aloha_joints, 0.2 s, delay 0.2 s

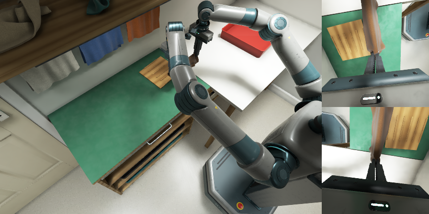R joints 119 8 -110 54 122 -96 -47, 719 -64 162, 0 0 -100, 100 0 0, 4. L joints 121 16 -113 60 122 -94 -51, 720 140 154, 0 0 -100, -100 0 0, 5. Torso joints 457. Base. Camera 255 657 903, 38 -36 -85, -68 -73 0
[2.106, 0.279, -1.967, 1.046, 2.122, -1.642, -0.892, 0.04, 2.085, 0.139, -1.916, 0.943, 2.126, -1.669, -0.826, 0.03, 0.457, 0.000, 0.000, 0.000]

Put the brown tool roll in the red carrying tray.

[2.105, 0.278, -1.967, 1.045, 2.123, -1.641, -0.893, 0.00, 2.083, 0.139, -1.914, 0.942, 2.127, -1.667, -0.827, 0.00, 0.457, -0.001, -0.016, 0.000]
